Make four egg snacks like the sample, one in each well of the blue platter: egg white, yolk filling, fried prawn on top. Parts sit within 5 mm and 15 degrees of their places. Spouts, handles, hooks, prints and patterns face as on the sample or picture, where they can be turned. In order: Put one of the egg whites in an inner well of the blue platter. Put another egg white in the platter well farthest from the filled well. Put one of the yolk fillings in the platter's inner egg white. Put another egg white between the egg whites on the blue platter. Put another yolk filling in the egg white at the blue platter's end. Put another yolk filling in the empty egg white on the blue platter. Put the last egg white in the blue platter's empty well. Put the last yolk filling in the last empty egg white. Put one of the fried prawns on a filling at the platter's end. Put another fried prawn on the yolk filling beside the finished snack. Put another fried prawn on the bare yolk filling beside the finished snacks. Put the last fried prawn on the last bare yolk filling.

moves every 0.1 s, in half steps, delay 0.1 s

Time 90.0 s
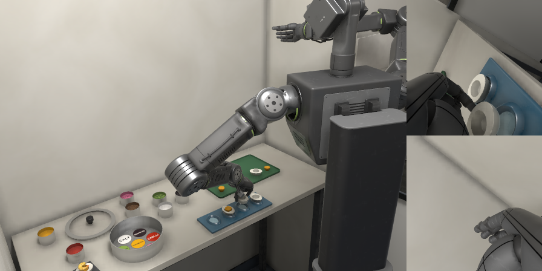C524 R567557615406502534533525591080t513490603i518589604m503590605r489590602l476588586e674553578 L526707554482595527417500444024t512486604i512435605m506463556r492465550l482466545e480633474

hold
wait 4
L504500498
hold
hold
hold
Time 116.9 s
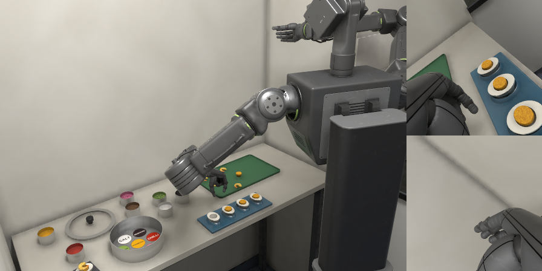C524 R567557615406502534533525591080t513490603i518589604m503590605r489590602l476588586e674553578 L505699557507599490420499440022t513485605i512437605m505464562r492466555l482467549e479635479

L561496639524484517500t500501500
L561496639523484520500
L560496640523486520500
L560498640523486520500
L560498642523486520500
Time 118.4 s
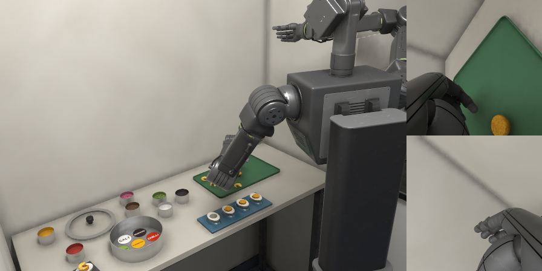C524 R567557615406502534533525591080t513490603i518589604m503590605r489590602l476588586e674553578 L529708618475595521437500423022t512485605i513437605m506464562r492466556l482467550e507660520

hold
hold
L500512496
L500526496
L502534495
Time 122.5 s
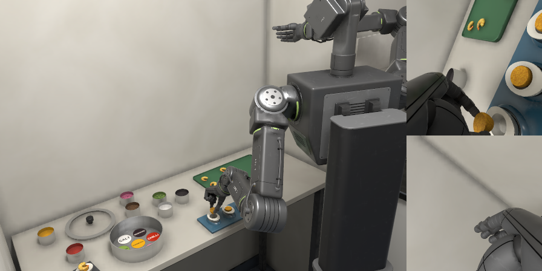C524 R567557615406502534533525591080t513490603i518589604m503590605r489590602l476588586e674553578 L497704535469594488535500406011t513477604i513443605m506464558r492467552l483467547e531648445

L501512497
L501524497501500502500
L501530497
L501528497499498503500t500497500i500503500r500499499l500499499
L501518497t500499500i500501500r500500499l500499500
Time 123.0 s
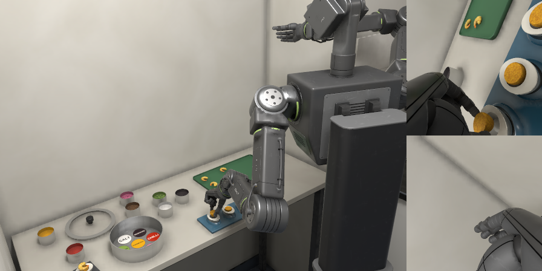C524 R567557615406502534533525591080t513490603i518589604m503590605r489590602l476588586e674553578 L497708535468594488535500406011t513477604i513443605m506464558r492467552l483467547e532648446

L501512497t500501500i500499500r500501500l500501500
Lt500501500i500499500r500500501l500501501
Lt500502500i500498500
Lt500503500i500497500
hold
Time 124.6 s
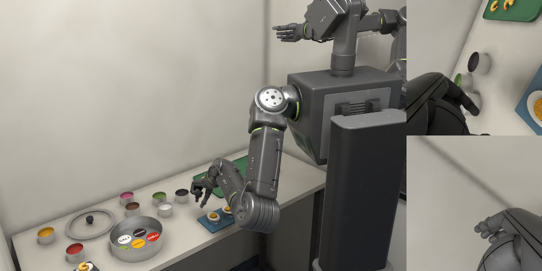C524 R567557615406502534533525591080t513490603i518589604m503590605r489590602l476588586e674553578 L482694532467593482547500411015t512480605i513441605m506464561r492466555l482468549e526647446

L370438481495474509500
L371438476495474509500
L372440467493476508500
L377442453493476508500
L381444438493476508500
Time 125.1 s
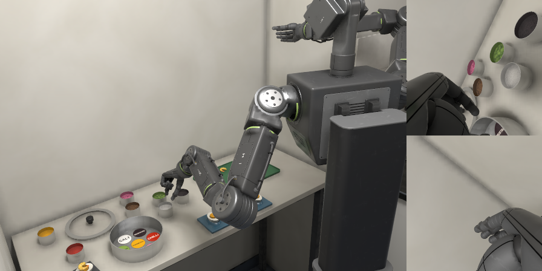C524 R567557615406502534533525591080t513490603i518589604m503590605r489590602l476588586e674553578 L456682528466590473561499421015t512480605i513441605m506464562r492466555l482468550e512645450

L388446426495474507500
L393448417493474508500
L401450417493474508500e473470491
L408454420493478508500
L419460430495480507500
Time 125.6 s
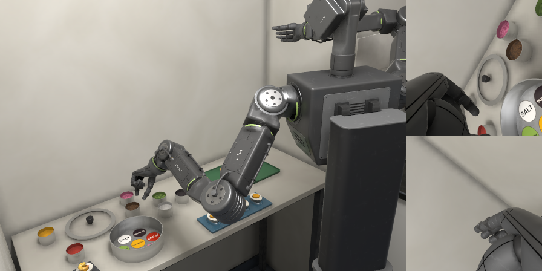C524 R567557615406502534533525591080t513490603i518589604m503590605r489590602l476588586e674553578 L434672513468587463574499433015t512480605i513441605m506464562r492466555l482468550e505640450

L433466439495484504500
L447472450495486504500
L461480461495490504500
L474486475497492504500
L486492485
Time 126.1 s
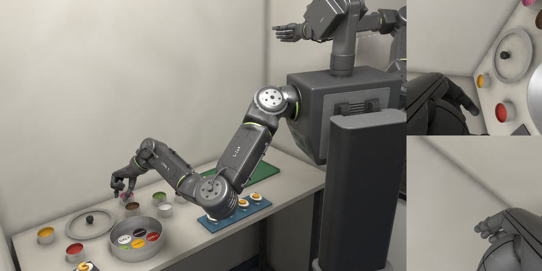C524 R567557615406502534533525591080t513490603i518589604m503590605r489590602l476588586e674553578 L422666502470585457580499441015t512480605i513441605m506464562r492466555l482468550e501636449

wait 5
L504498498
L505498497
hold
hold
hold
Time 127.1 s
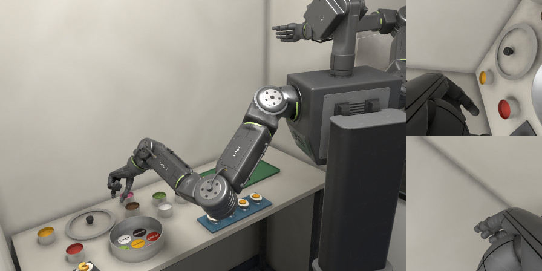C524 R567557615406502534533525591080t513490603i518589604m503590605r489590602l476588586e674553578 L421666501470585457581499442015t512480605i513441605m506464562r492466555l482468550e500636449

hold
Lt500504501i500495501
Lt500513502i499486502
Lt500523500i500477500
Lt500525498i500476498
Lt501519497i501483497
hold
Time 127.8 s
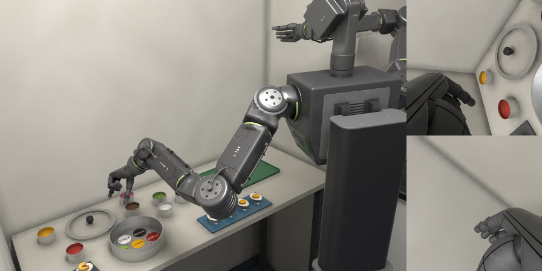C524 R567557615406502534533525591080t513490603i518589604m503590605r489590602l476588586e674553578 L421666501470585457581499442046t512500606i512420606m506464562r492466555l482468550e500636449

Lt500504499
hold
L504498500t500498501i500503501
L512502510502500499500t500493501i500508501
L523506524505500497500t500490497i500512494
L540514545510498493500t500489494i500511491
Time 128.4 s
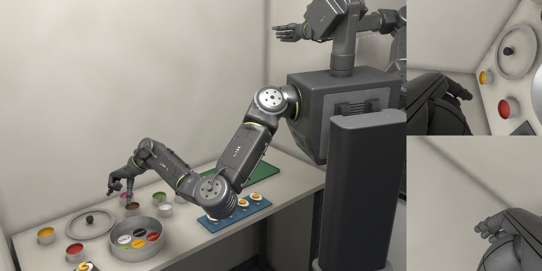C524 R567557615406502534533525591080t513490603i518589604m503590605r489590602l476588586e674553578 L421666502470585457581499442056t513508604i513415605m506464562r492466555l482468550e500636449

L554522565513498491500i500508488
L569530582516496488500i500507489e499528530
L579534597520496486500i500503494e490520529
L587536605522496485500t498504491i500503497e471496523
L588538608522496485500t499500487i500503499e454476520
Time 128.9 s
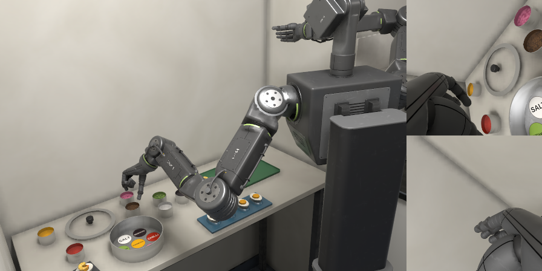C524 R567557615406502534533525591080t513490603i518589604m503590605r489590602l476588586e674553578 L431671515476590464582499443033t514493605i513432592m506464562r492466555l482468550e500640454

L590540607522496485500t500493491i500503500e440462523
L590540607523496484500t500498500i500503500e432456533
L591540609523496484500t500500499i500501500e424454546
L591540609523496484500t500497498e423452560
L591540609523498484500t500498496e421452576
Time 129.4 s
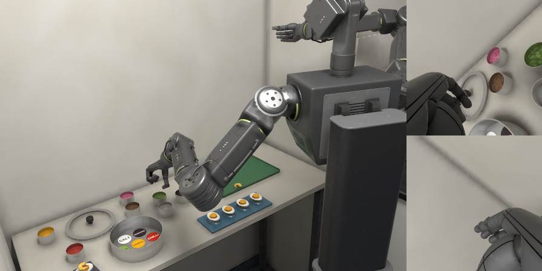C524 R567557615406502534533525591080t513490603i518589604m503590605r489590602l476588586e674553578 L449679537486596477584500445030t513491595i513435591m506464562r492466555l482468550e489634460

L590540607523498484500t500497497e426456590
L589540605524496486500t499499500i500502500e447484593
L587540605524494486500t500498500i500499500
L587540605524496486500i500499500
L588540608523496484500i500499500
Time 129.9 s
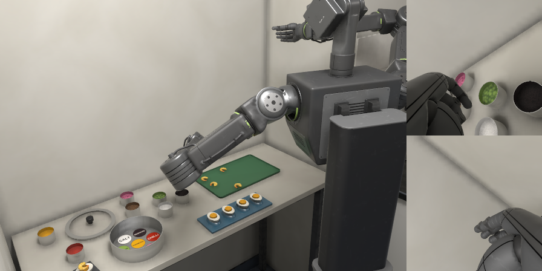C524 R567557615406502534533525591080t513490603i518589604m503590605r489590602l476588586e674553578 L467688560495600492585500448026t513488591i513435591m506464562r492466555l482468550e477629477

L590540612524498486500
L591540614524498486500
L590542612524498486500
L588544608524496486500
L580554596523496489500
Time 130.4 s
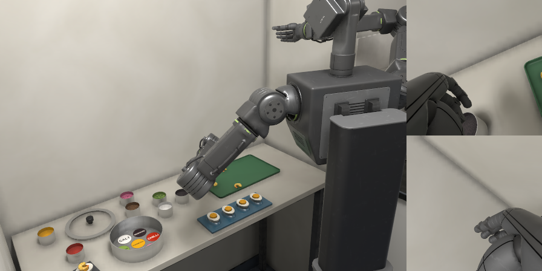C524 R567557615406502534533525591080t513490603i518589604m503590605r489590602l476588586e674553578 L484696582505600507587500450025t513487591i513434591m506464562r492466555l482468550e487648492

L569560582523496489500
L554566560520498490500
L539564543516498492500
L525556528513500494500
L517544516509500496500
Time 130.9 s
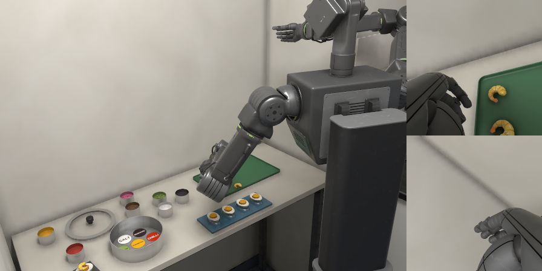C524 R567557615406502534533525591080t513490603i518589604m503590605r489590602l476588586e674553578 L497708598512597521588500452025t513487591i513434591m506464562r492466555l482468550e500659502

L511526508
hold
L502504499
hold
hold
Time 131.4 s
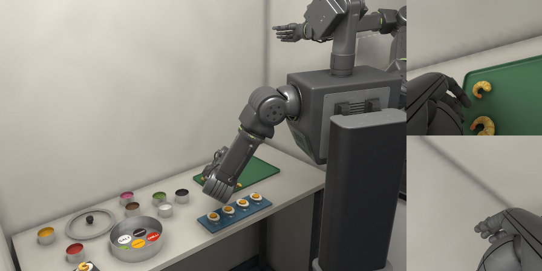C524 R567557615406502534533525591080t513490603i518589604m503590605r489590602l476588586e674553578 L499714601514596525588500452025t513487591i513434591m506464562r492466555l482468550e504661504

hold
hold
hold
L497498499
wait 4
L501512497500498500500
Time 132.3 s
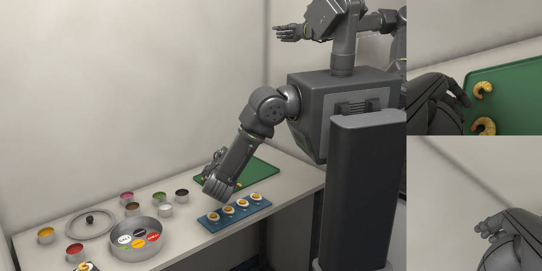C524 R567557615406502534533525591080t513490603i518589604m503590605r489590602l476588586e674553578 L499714601514596525588500452025t513487591i513434591m506464562r492466555l482468550e503661504

L501526497503496501500
L501534497
L501532497501496502500t500498500i500503500
L501522497500498500500t501496500i501505500
L501514497
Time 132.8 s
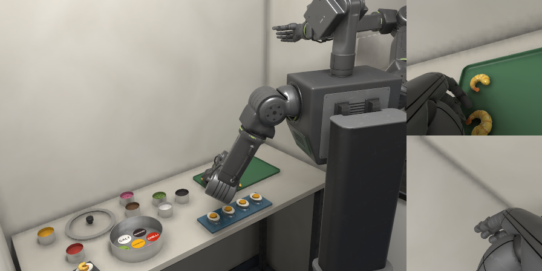C524 R567557615406502534533525591080t513490603i518589604m503590605r489590602l476588586e674553578 L499719601513596526589500454024t513486591i513436591m506464562r492466555l482468550e506662504

Li500505500
Lt500498500i500505500
L502500499t500498500i500505500
Lt499501500i500501500
Lt500499499i501502499m500500499r500500499
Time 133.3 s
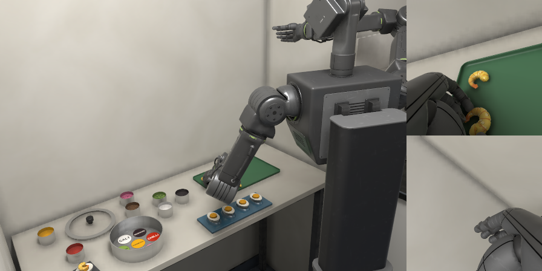C524 R567557615406502534533525591080t513490603i518589604m503590605r489590602l476588586e674553578 L499720601513596526589500454017t514483591i514442592m506464562r492466555l482468550e506662504

Lt500497498i501503498m500500497r500500497l501499498
hold
L501496497t500496499i500505499m500500497
L501484497500502500500m500500497r500500498l500500498
L501468497500506500500r500500498
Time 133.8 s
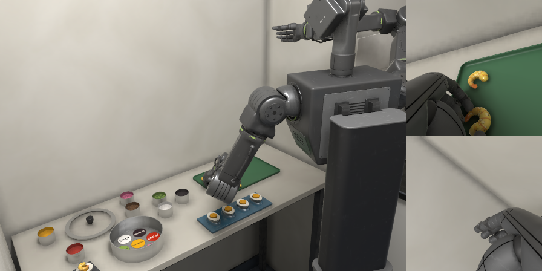C524 R567557615406502534533525591080t513490603i518589604m503590605r489590602l476588586e674553578 L499720601513596526589500454015t514481590i514443591m506464559r492466552l482467548e506662504

L501456497500516500500m500500497r500500498l500500498
L500448496500528500500
L500444491500538500500r500499498l500499498
L498442483500546500500i501505498m500499499
L499444471500550500500
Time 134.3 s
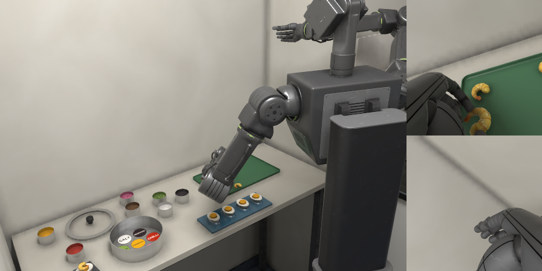C524 R567557615406502534533525591080t513490603i518589604m503590605r489590602l476588586e674553578 L499711600517596523581500441014t514480591i514443592m506464555r492466550l482466545e501659502

L500450460500552500500e418432460
L500460449500552500500m500500499r499499499
L501472442500554500500
L500482436500554500500
L501490433499554498500
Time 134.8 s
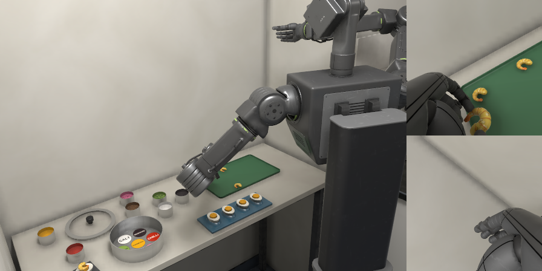C524 R567557615406502533533525591080t513490603i518589604m503590605r489590602l476588586e674553578 L499703591523596516555501416015t514480591i514443591m506463554r491465548l482466544e485646494

L501494433499552498500
L501498433499552498500
L501500433500552500500
L500500431500552500500
L502500430499552498500
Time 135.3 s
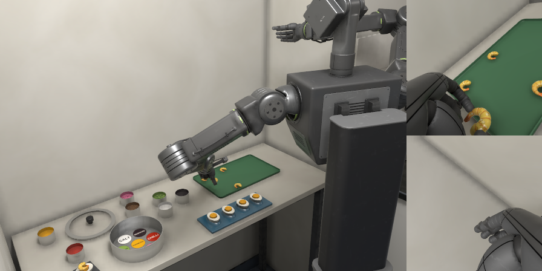C524 R567557615406502534533525591080t513490603i518589604m503590605r489590602l476588586e674553578 L499702578527596506521500402015t514480591i514443591m506463554r491465548l482466544e473629488

L500498431499552498500
L499498434500550500500
L493498436500546500500
L495500436501546502500
L498498436500548500500
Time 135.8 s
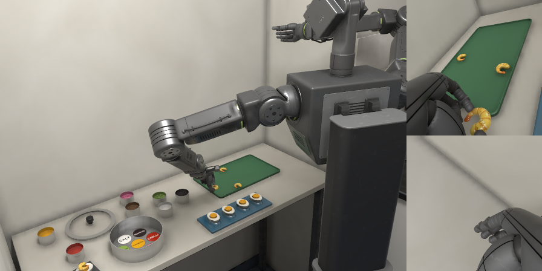C524 R567557615406502534533525591080t513490603i518589604m503590605r489590602l476588586e674553578 L498703565528596496487500401015t514480591i514443591m506463554r491465548l482466544e466612491

L502498437500552500500
L502496437502552499500
L504496436502554499500
L502498435502554499500
L503500434500554500500
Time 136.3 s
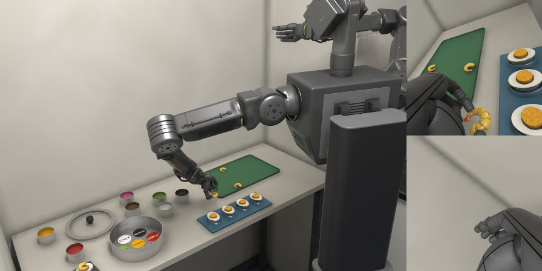C524 R567557615406502534533525591080t513490603i518589604m503590605r489590602l476588586e674553578 L498703552525596487454500411015t514480591i514443591m506463554r491465548l482466544e466607489

L501502433500552500500
L502502437498550501500
L500504440498546501500
L501508448498540501500t501498499
L502514459500534500500
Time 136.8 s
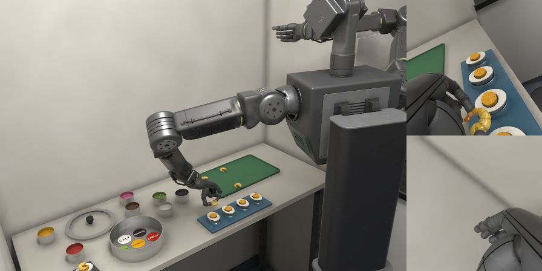C524 R567557615406502534533525591080t513490603i518589604m503590605r489590602l476588586e674553578 L498703539519596479426500432015t514480591i514443591m506463554r491465548l482466544e465605488

L502516472500528500500
L501516484500520500500
L501512493498514501500
hold
hold
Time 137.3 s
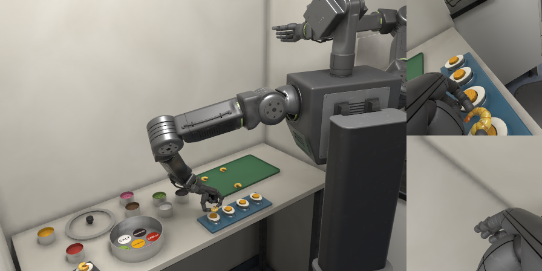C524 R567557615406502534533525591080t513490603i518589604m503590605r489590602l476588586e674553578 L498706535515596476416500446015t515480591i514443591m506463554r491465548l482466544e466608488

L504498498500500500500
hold
hold
L502498499
hold
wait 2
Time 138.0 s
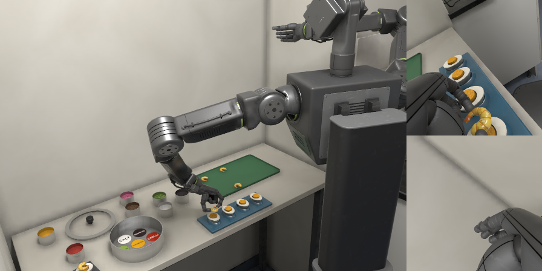C524 R567557615406502534533525591080t513490603i518589604m503590605r489590602l476588586e674553578 L498706535515596476416500446015t515480591i514443591m506463554r491465548l482466544e466608488

L504498500
hold
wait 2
L499512498500502500500
L495524498500504500500
L495530498
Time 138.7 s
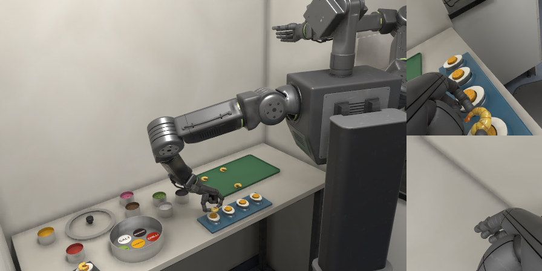C524 R567557615406502534533525591080t513490603i518589604m503590605r489590602l476588586e674553578 L498707535515596476416500446015t515480591i514443591m506463554r491465548l482466544e466609488

L497526499500504500500t499498499i500504499
L499518498t500499500i500501500
L502510499t500501500i500499500
Lt500502500i500499500
Lt500503500i500498500
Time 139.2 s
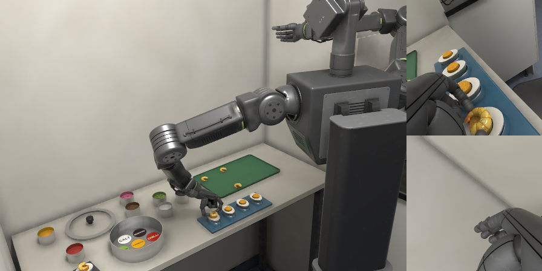C524 R567557615406502534533525591080t513490603i518589604m503590605r489590602l476588586e674553578 L497712535515596476414500448016t515481591i514442592m506463554r491465548l482466544e468614488

Lt500503500i500498500
Lt499506500i499494499m500500501r500500501l500500501
Lt498503500i499495500m500501505l500501503
Lm500501506r501503503
L501490497m500500505r500501505l500500503
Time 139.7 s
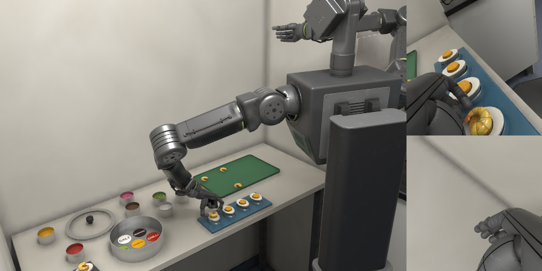C524 R567557615406502534533525591080t513490603i518589604m503590605r489590602l476588586e674553578 L497712535515596476414500448024t514486591i513436591m506464557r491465549l482466546e468614488

L502474499m499500504l500500502
L503458512504502503500t500501500i500499500
L509446536509502505500r500500502l500500501
L514450569512504507500i500499500l501500501
L519464602518504509500
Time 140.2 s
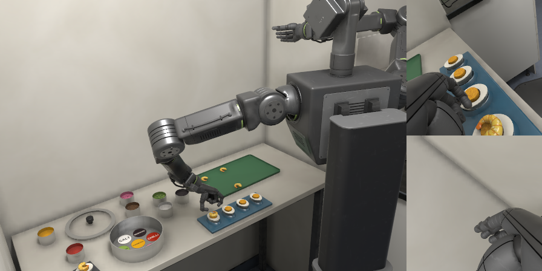C524 R567557615406502534533525591080t513490603i518589604m503590605r489590602l476588586e674553578 L497706538513597478414500449025t513487591i513435592m505464562r491466554l481467548e466610489

L521480625520506510500r500500501
L523490638521506512500l500500501
L523494642522506514500
L525496642522506514500l500501501
L525496642524506513500
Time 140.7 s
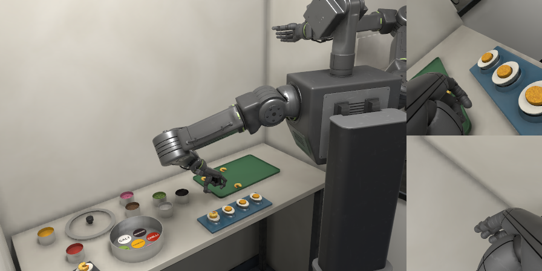C524 R567557615406502534533525591080t513490603i518589604m503590605r489590602l476588586e674553578 L501703564505599490412500453025t513487591i513435592m505464562r492466556l482467550e469621495

L525496642524506513500
L525496642524506513500
L525498642524506513500
L525498642523506511500
L525498642523506511500
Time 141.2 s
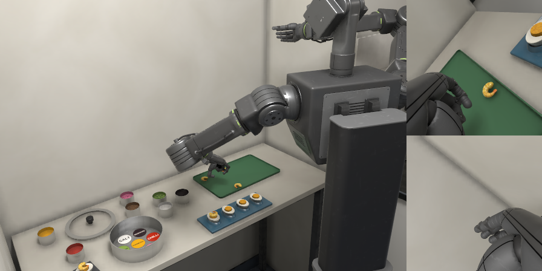C524 R567557615406502534533525591080t513490603i518589604m503590605r489590602l476588586e674553578 L505702593497600506410500456025t513487591i513435592m505464562r492466556l482467550e477634511

L525498642523506511500
L524500640524506513500
L522506632523506511500
L521518621523506511500
L518534596520506508500
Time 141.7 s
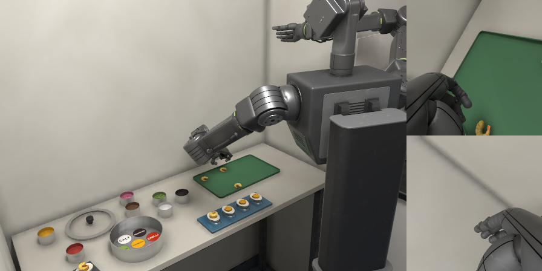C524 R567557615406502534533525591080t513490603i518589604m503590605r489590602l476588586e674553578 L509703622491597521408500460025t513487591i513435592m505464562r492466556l482467550e489640532

L513548567517504507500
L509554536514504506500
L504550513512502505500
L503536501
L501520497
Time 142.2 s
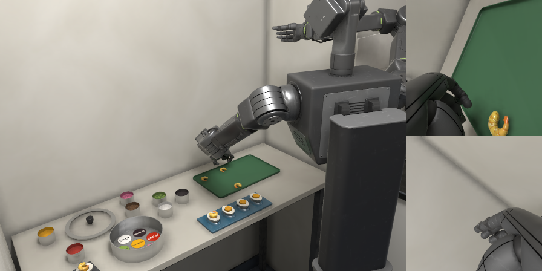C524 R567557615406502534533525591080t513490603i518589604m503590605r489590602l476588586e674553578 L511712634489595531407501463025t513487591i513435592m505464562r492466556l482467550e503642546

hold
L501502497501500502500
hold
hold
hold
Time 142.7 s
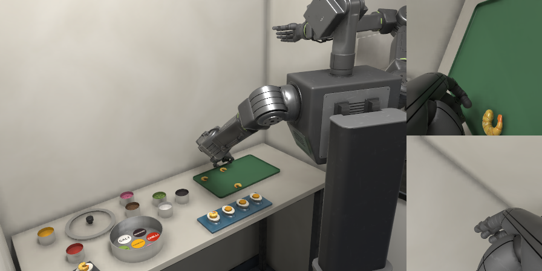C524 R567557615406502534533525591080t513490603i518589604m503590605r489590602l476588586e674553578 L511714634488594532407500463025t513487591i513435592m505464562r492466556l482467550e504642546

hold
L500498496
L499496494
hold
hold
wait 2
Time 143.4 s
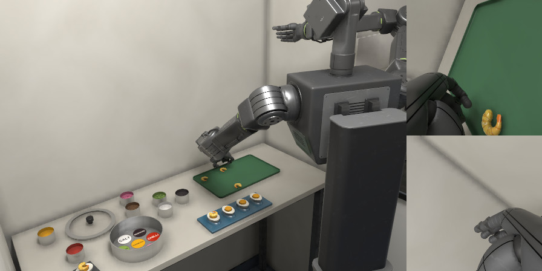C524 R567557615406502534533525591080t513490603i518589604m503590605r489590602l476588586e674553578 L511714633488594532407500463025t513487591i513435592m505464562r492466556l482467550e504643546

L504512498500498500500
L504524498500496500500
L504532500
L504530500502496499500t500497500i500503500
L504522498t501492500i501505500
L503514496t501490500i501505500
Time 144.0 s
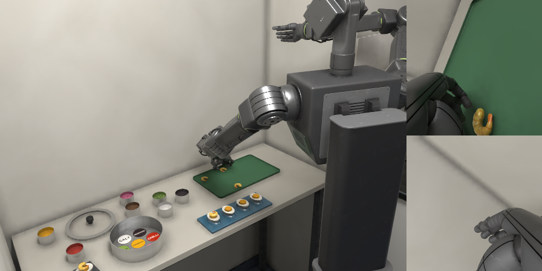C524 R567557615406502534533525591080t513490603i518589604m503590605r489590602l476588586e674553578 L511718634487594532408500462025t513487591i513435592m505464562r492466556l482467550e508643549

Li501505500
Lt500499500i500505500
Lt499505499i500502499
Lt499504499i500502499m501500498r500500498l501500498
Lt500499499i500504499
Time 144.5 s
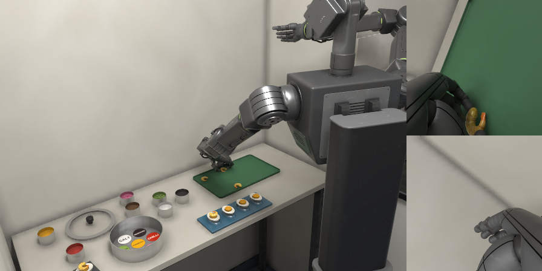C524 R567557615406502534533525591080t513490603i518589604m503590605r489590602l476588586e674553578 L511720634487594532408501461016t514481591i514441592m505464562r492466556l482467550e510643550

Lm500500497r500500497
L502498495t501498500l500500498
L504498489t500498499i500503499m500500498r500500498
L505498487499496503500r500499498l500499499
L507498483499488503500m500499499l500499499
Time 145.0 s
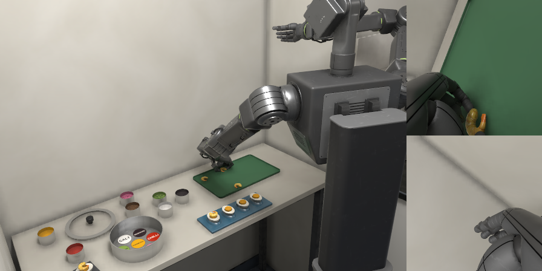C524 R567557615406502534533525591080t513490603i518589604m503590605r489590602l476588586e674553578 L511720633487594532408501461016t514482591i514442591m505464559r492466552l482467547e509643549

L508498485500476500500t500499500e469516459
L507498488500466500500e469514459
L505498493502458499500e472510465
L505498496502454499500
L504498498502452499500
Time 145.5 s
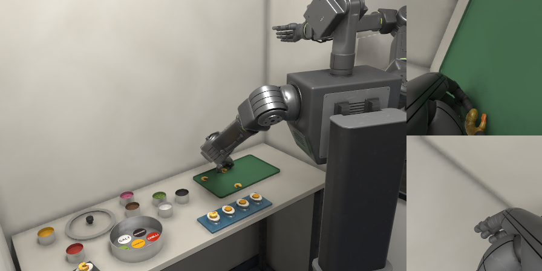C524 R567557615406502534533525591080t513490603i518589604m503590605r489590602l476588586e674553578 L512720631481594529416499446016t514481591i514442591m505463557r492465551l482466546e503646542

L504498498501450497500
L504498498501450497500
L504498498502450499500
L504498498502450499500
L504498498500450500500
